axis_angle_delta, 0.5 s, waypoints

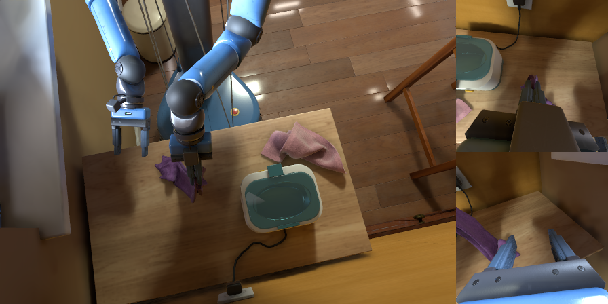R 418 -236 273, 87 -24 -42, -26 -96 0, 66. L 544 -64 356, 64 -9 -76, -13 -99 0, 6. Base. Camera 678 -6 1151, -23 4 -97, 20 98 0

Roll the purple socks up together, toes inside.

right position: 0.0 0.0 0.0
left position: 2.7 -6.1 7.1; rotation: -0.05 -0.38 -0.92 4.1; gripper: 0.3
base: 0.0 0.0 0.0
